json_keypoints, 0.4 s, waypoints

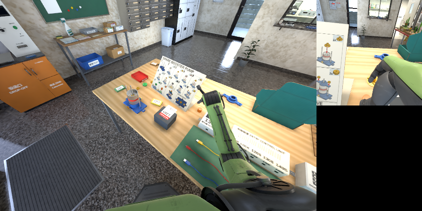R 585 -378 141, 45 13 -88, 35 -93 4, 28, tips 15 17 124, 15 76 125, 6 43 74, -10 40 66. Base. Head -8 48. Camera 128 -12 653, 66 -9 -74, -14 -99 0
{"arm": {"points": [530.8, -394.1, 247.4, 576.3, -356.2, 140.4, 593.1, -400.6, 142.3], "thumb": [14.7, 17.3, 124.5], "index": [15.2, 76.2, 125.3], "middle": [6.1, 43.4, 74.3], "ring": [-9.8, 40.2, 66.3]}, "base": [0.0, 0.0, 0.000], "head": [-0.142, 0.838]}

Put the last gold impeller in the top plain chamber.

{"arm": {"points": [581.1, -513.4, 175.7, 628.5, -480.6, 67.8, 637.3, -527.4, 68.0], "thumb": [14.7, 17.2, 124.5], "index": [15.0, 76.4, 125.0], "middle": [6.1, 43.5, 75.0], "ring": [-9.8, 39.9, 66.5]}, "head": [-0.144, 0.840]}
